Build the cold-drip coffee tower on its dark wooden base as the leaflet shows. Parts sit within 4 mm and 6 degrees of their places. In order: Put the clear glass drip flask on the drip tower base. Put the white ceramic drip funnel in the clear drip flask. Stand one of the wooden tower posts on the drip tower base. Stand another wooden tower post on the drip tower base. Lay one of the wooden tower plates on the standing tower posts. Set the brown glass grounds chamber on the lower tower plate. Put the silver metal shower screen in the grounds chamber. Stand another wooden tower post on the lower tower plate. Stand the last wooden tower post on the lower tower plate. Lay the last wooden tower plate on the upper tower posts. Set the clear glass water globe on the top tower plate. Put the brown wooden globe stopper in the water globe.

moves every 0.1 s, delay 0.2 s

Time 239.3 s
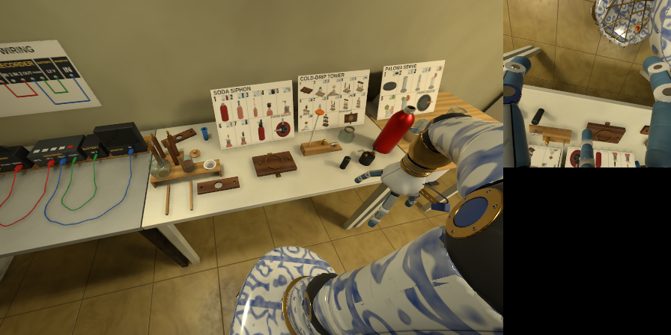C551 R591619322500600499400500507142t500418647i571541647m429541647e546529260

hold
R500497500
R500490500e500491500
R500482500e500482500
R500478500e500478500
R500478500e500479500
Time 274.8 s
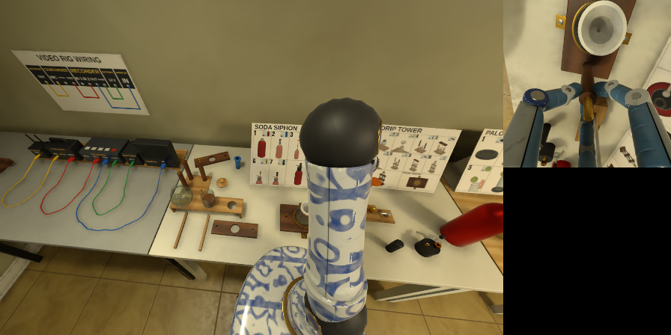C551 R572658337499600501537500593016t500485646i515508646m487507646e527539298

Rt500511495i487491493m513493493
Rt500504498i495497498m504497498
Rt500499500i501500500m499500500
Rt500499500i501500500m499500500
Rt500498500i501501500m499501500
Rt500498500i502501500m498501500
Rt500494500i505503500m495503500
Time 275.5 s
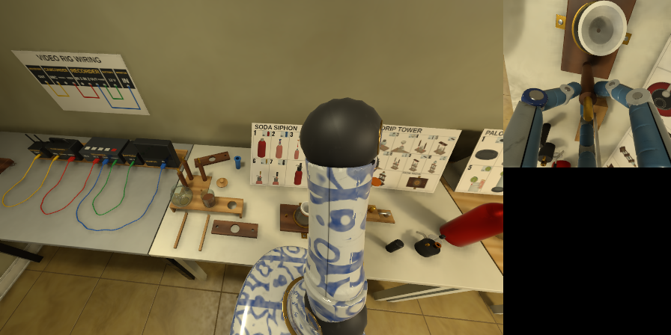C551 R572658337499600501537500593019t500483646i516509646m485508646e527539299

Rt500490500i509505500m491506500
Ri507504500
hold
Rt500498500
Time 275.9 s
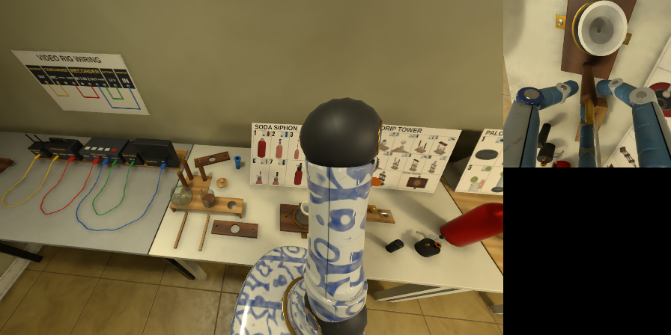C551 R572658337499600501537500593030t500477646i521512646m480511646e527539299

hold
R500498500
R500488500
R500476500
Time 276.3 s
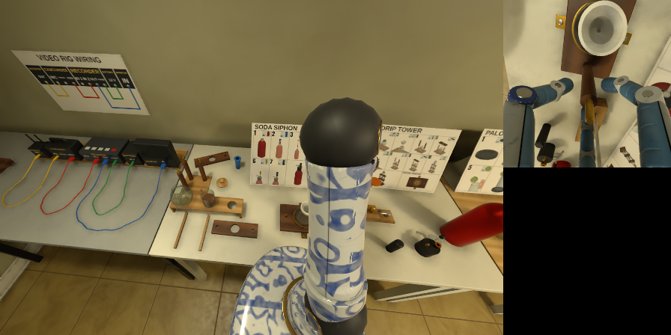C551 R572658337499600501537500593041t500471646i525514646m475514646e527539299

R499470499
R498468501
R487471506500499500500e496492477
R473476511e492495480
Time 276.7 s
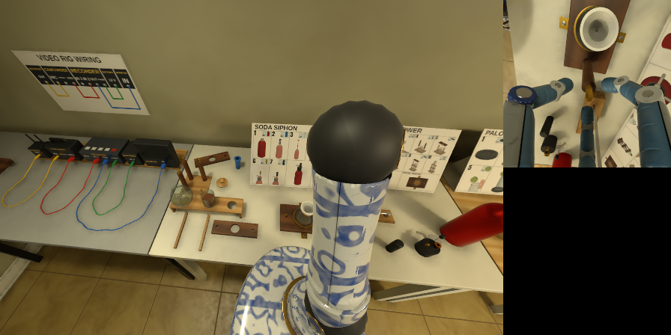C551 R572647337499600501537499593041t500471646i525514646m475515646e528536291

R459486517500498501500e489498486
R451495520500497501500e485502494
R448499521501496501500e481503498
R448500521501497501500
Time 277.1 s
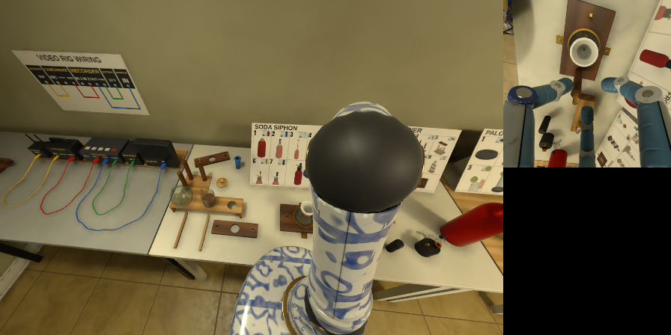C550 R558639343498600502535499594041t500471646i525514646m475515646e525533282

R449500521501497501500
R449500521501497501500
R448500521502497501500
R447500521502497501500
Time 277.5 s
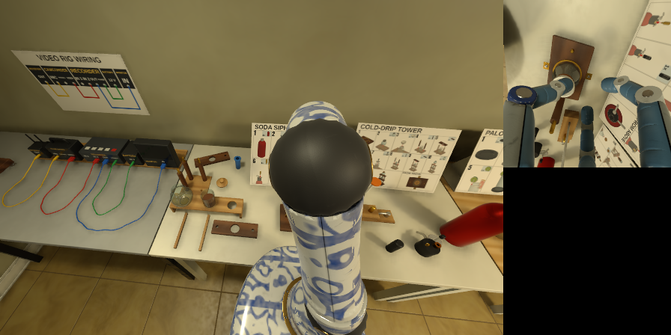C551 R536639351498600503531498595041t500471646i525514646m475515646e516535282

R448500521501497501500e476513506
R448500521501497502500e475515507
R448500521502497502500e477515508
R449500521502497501500e479515509
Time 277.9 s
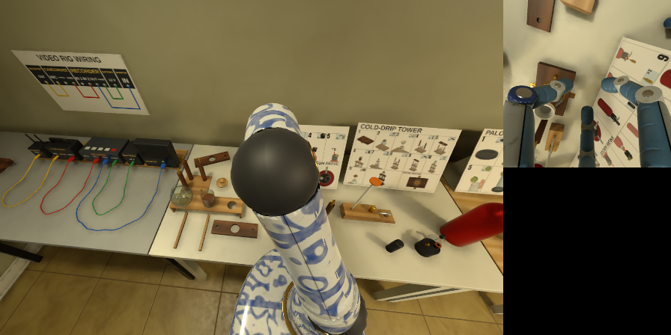C551 R513639360498600504526497596041t500471646i525514646m475515646e506540284

R449500521502497501500e479517510
R449500521501497502500e480519511
R448500521501497502500
R449500521502497501500
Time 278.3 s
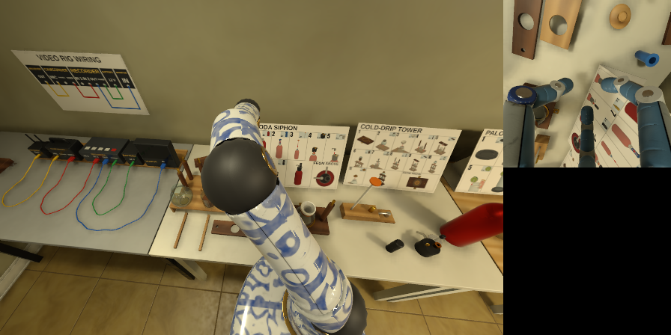C551 R490639369497600505522495597041t500471646i525514646m475515646e495548288

R449499521502497501500
R449499521502497502500
R449500522502497502500
R449500522501497502500e488535525
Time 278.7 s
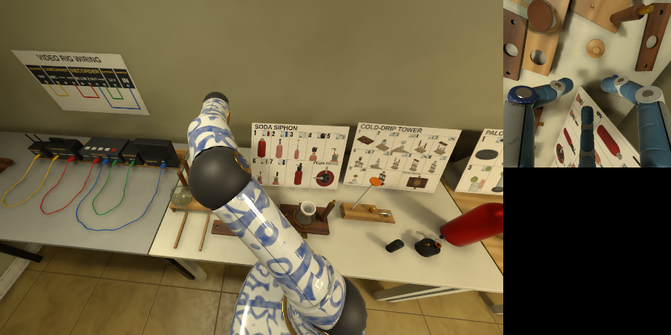C551 R467638378496600507518494598041t500471646i525514646m475515646e487558295

R450502522501497502500
R455505520502497501500
R470512513
R485517507501499502500
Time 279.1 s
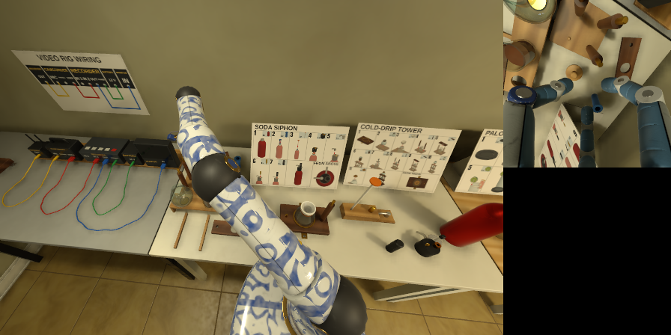C551 R445639386495600508514493599041t500471646i525514646m475515646e482573306

R494511503
hold
hold
hold
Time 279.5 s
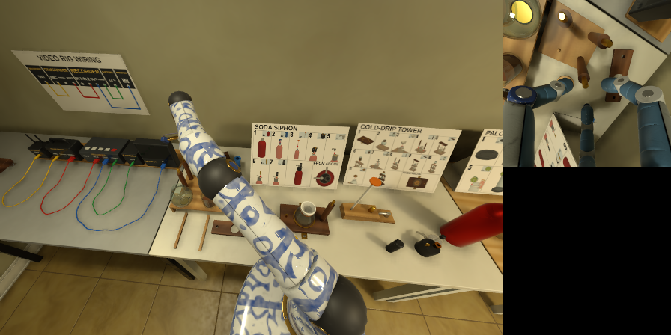C551 R438644389494599508513492599041t500471646i525514646m475515646e482583312

R501509501
R502518502
R501520501
R500520500
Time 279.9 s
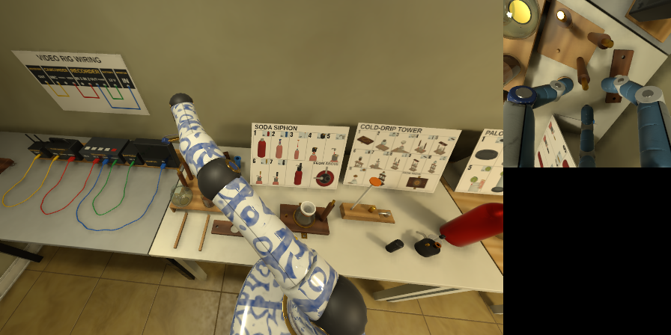C551 R439647389493599509513492599041t500471646i525514646m475515646e482583312

R500520500
R500519500
R501517500
R501515500
